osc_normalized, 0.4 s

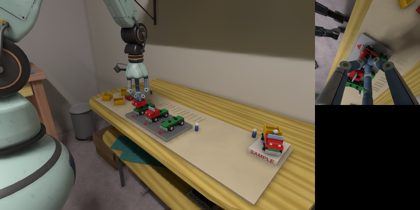R 404 85 104, 1 0 -100, 100 0 1, 0, tips 0 -9 146, 6 5 146, -6 4 146. Base. Camera -1 -508 384, 59 69 -41, 75 -66 -2

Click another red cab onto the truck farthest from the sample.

[0.002, -0.002, -0.008, 0.005, 0.001, 0.005, 0.89, 0.000, 0.000, 0.000, 0.003, -0.007, 0.001, -0.003, -0.007, 0.003, 0.000, 0.000, 0.000]
